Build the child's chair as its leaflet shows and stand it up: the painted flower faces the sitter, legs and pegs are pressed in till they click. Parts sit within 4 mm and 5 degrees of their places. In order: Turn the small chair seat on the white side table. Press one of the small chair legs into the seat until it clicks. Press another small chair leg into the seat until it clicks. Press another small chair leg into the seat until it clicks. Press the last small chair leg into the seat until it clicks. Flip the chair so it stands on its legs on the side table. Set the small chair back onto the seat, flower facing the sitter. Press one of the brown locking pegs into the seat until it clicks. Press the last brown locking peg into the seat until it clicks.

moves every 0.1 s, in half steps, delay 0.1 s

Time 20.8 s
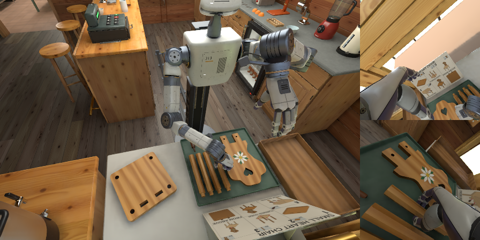C549 R554722356482598490595520522028t515526625i523570625m505569625r490540566l478539560e486684410 L568603340500600500477500597096t515512623i521394624m504394625r487393622l472396602e621591412

Rt498510498i499495499m499495498
Rm499495498
Ri500495499
Rt500510498
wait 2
R500480500
R496456498500502500500
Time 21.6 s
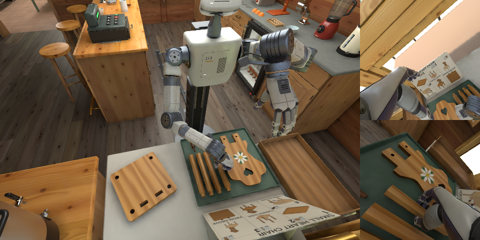C549 R554722356481598490595520522026t514528625i522569625m503569624r490540566l478539560e486684410 L568603340500600500477500597096t515512623i521394624m504394625r487393622l472396602e621591412

R479432492504510493500
R458424486508520484500
R434430476512530470500
R418442471514538462500
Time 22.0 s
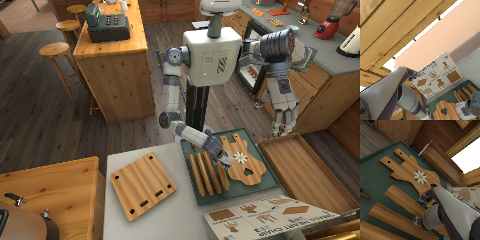C549 R549710355487599494598514515026t514528625i523569625m503569624r490540566l478539560e483683408 L568603340500600500477500597096t515512623i521394624m504394625r487393622l472396602e621591412

R407454468515542461500
R407458468518544460500
R408460469518544460500e457516537
R409462467518544460500
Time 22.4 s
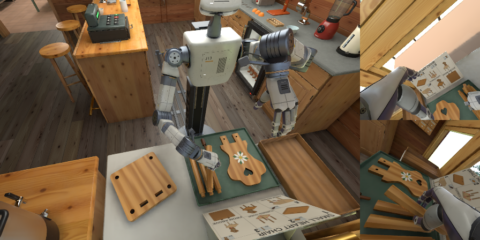C549 R534701349513599504598488488026t514528625i523569625m503569624r490540566l478539560e472685413 L568603340500600500477500597096t515512623i521394624m504394625r487393622l472396602e621591412

R408464466515544461500
R408466464515542461500
R410468465515542461500
R410472465518544460500
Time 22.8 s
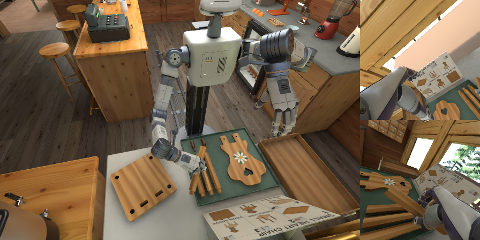C549 R518694343540591507585466459026t514528625i523569625m503569624r490540566l478539560e465688420 L568603340500600500477500597096t515512623i521394624m504394625r487393622l472396602e621591412

R412474466518544460500
R411476463518544460500
R413478464515544461500
R414482462515544461500e506510514
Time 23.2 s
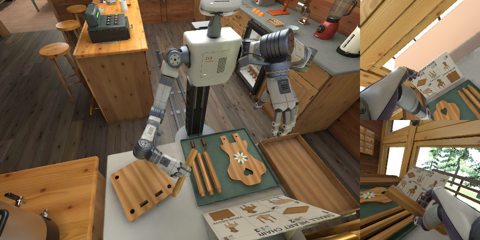C549 R502688336564577502559453434026t514528625i523569625m503568624r490540566l478539560e462689425 L568603340500600500477500597096t515512623i521394624m504394625r487393622l472396602e621591412

R414484462515544461500
R414486462516544459500
R416486461516544459500
R416490461516544459500
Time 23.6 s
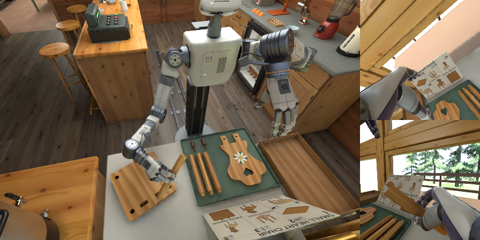C549 R487684328580558488524450417026t514528625i523569625m503568624r490540566l478539560e463691427 L568603340500600500477500597096t515512623i521394624m504394625r487393622l472396602e621591412

R419490460517542461500
R420492459517542461500
R421494457515544461500
R421496457516544459500
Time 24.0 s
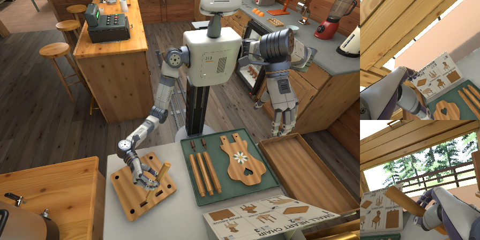C549 R472682320587539470488458410026t514528625i523569625m503568624r490540566l478539560e465692428 L568603340500600500477500597096t515512623i521394624m504394625r487393622l472396602e621591412

R421500457516544459500
R422500455517544461500
R422502455517546461500
R424502454517544461500
